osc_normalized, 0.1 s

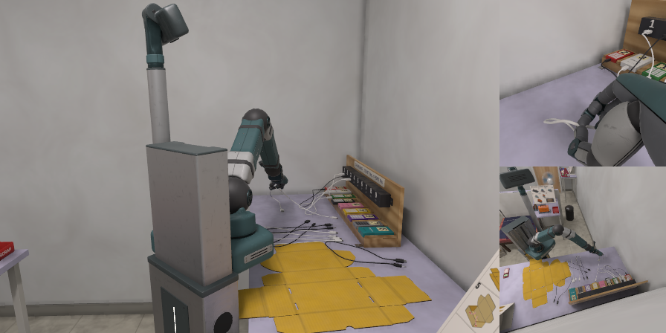R 680 393 110, 12 63 -77, 98 -19 0, 0, tips 18 38 105, 20 49 107, 7 44 66. Base. Camera -574 -739 580, 68 71 -20, 72 -70 -3

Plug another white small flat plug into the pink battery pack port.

[0.018, -0.019, 0.112, -0.004, 0.001, -0.004, 1.00, 0.000, 0.000, 0.000, 0.000, 0.000, 0.000, 0.000, 0.000, 0.000, 0.000, 0.000, 0.000]
